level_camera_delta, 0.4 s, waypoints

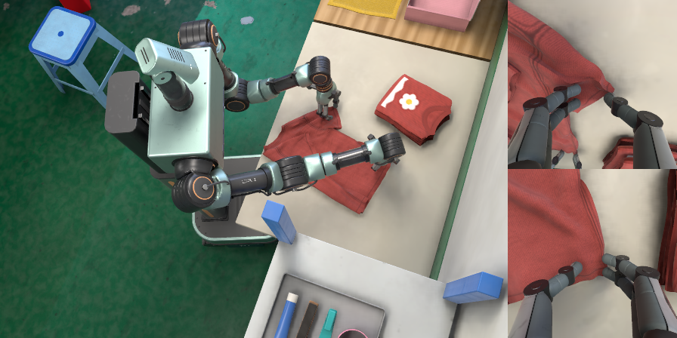R 186 1665 535, 0 99 15, 71 -10 70, 28, tips 0 -23 146, 12 22 147, -12 22 147. L 15 1663 734, 14 97 -18, 58 7 82, 33, tips 0 26 146, 12 -25 147, -12 -25 147. Base. Camera 1695, -15 94 30, 99 16 0

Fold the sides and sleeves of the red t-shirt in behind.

R500508500498504503501t500499500i500500500m500499500 L500511500500500500499t500500500i500500500m500500500 B500500501
